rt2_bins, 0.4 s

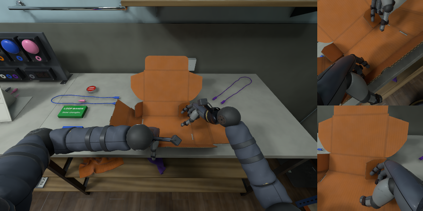R 566 -25 54, -5 62 -78, 100 7 -1, 40, tips 15 10 125, 15 86 125, 6 44 74, -10 40 66, -21 39 60. L 411 79 21, -10 -8 -99, -99 -4 11, 54, tips 15 0 125, 15 -94 125, 6 -44 74, -10 -40 66, -22 -39 60. Base. Head 10 45. Camera 127 15 563, 70 12 -71, 18 -98 0

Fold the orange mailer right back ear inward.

0 139 84 142 152 163 127 141 128 128 128 128 128 128 128 128 128 128 128 128 128 128 128 128 128 128 128 128 127 102 128 128 128 128 127 128 128 128 128 128 128 128 128 128 128 128 128 128 128 128
